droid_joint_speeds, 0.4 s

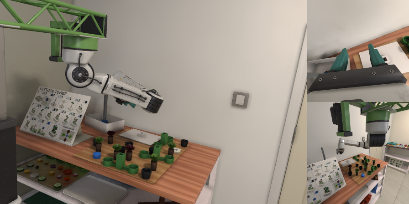R joints 46 69 -85 121 -159 95 76, 872 56 205, 78 -17 -60, -22 -98 -1, 58. Torso joints 503. Base. Camera -458 -707 570, 89 40 -21, 43 -90 10

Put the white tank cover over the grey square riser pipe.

[-0.22, 0.29, -0.25, -0.26, 0.15, 0.42, 0.83, 0.39, -0.001, 0.000, 0.000, 0.000]
